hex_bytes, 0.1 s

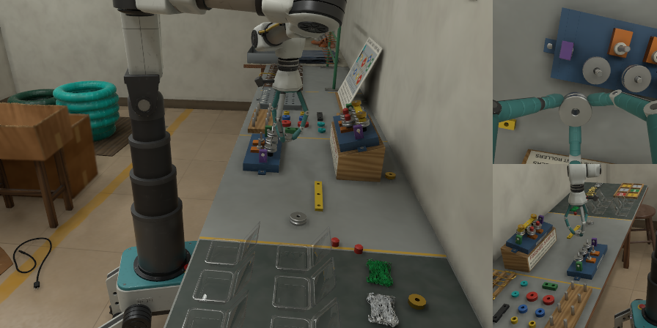R 119 442 1140, 1 100 0, 43 -1 90, 33, tips 0 -22 199, 19 12 199, -20 12 200. Base. Camera 544, 0 42 91, 100 0 0

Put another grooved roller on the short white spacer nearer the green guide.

8FF89D7E17FF80E863E56800800800800800800800800800800800800
